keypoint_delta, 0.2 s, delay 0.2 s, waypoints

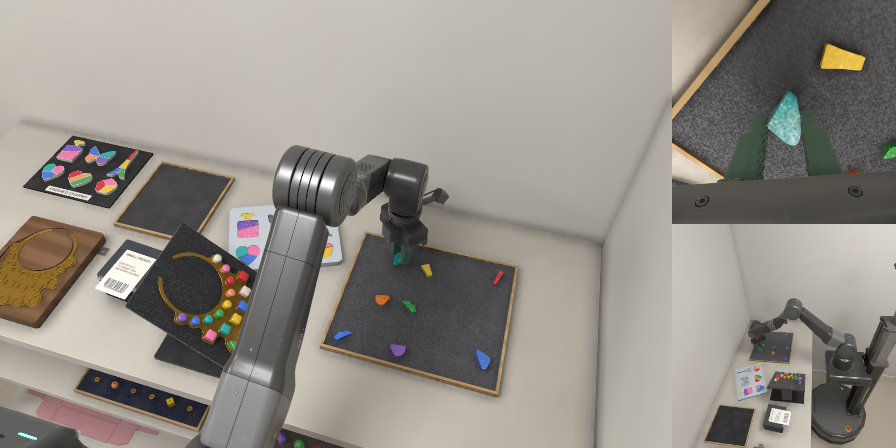R 127 1038 877, 0 100 0, 51 1 -86, 26. Base. Camera 1084, -1 73 68, 100 2 0

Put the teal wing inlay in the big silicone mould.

R419480540484500463520500537 B500500500
